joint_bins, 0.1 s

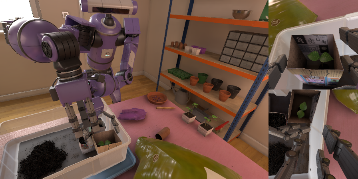R joints 112 79 -74 77 -81 80 -57, 717 -326 236, 18 10 -98, 97 -16 16, 27. L joints 83 -12 -39 65 149 84 62, 694 -260 123, 86 10 -50, 7 -100 -6, 104. Torso joints 360. Camera 1076 -383 569, -73 47 -49, 52 85 6

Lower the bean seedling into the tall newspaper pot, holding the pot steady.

123 135 131 130 131 118 122 54 128 128 128 132 127 131 126 206 128
